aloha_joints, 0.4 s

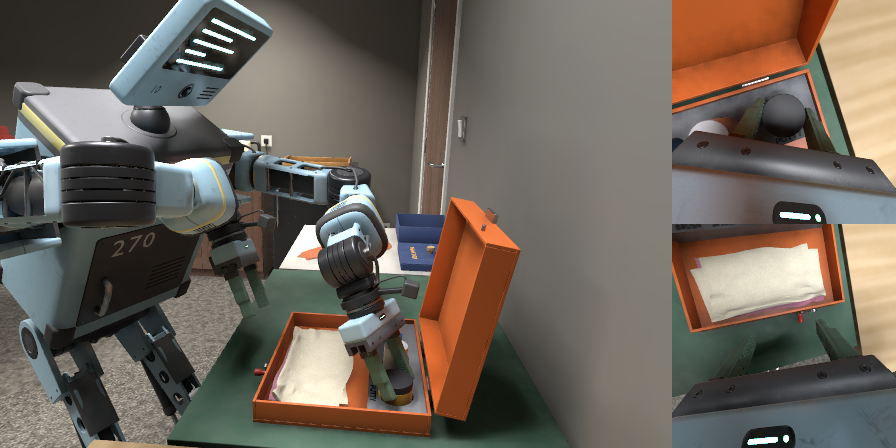R joints 131 8 -101 129 -110 91 -86, 374 2 123, 46 -3 -89, 41 -88 24, 85. L joints 115 12 -100 79 59 -67 71, 649 20 54, 50 -4 -87, -8 -100 0, 53. Torso joints 374. Base. Camera 877 -565 476, -49 83 -25, 86 51 2
[2.010, 0.213, -1.737, 1.374, 1.030, -1.171, 1.241, 0.48, 2.279, 0.132, -1.766, 2.245, -1.922, 1.593, -1.498, 0.77, 0.374, 0.000, 0.000, 0.000]

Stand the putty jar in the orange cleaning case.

[2.002, 0.216, -1.739, 1.375, 1.020, -1.165, 1.246, 0.60, 2.279, 0.132, -1.766, 2.245, -1.922, 1.593, -1.498, 0.77, 0.374, 0.000, 0.000, 0.000]
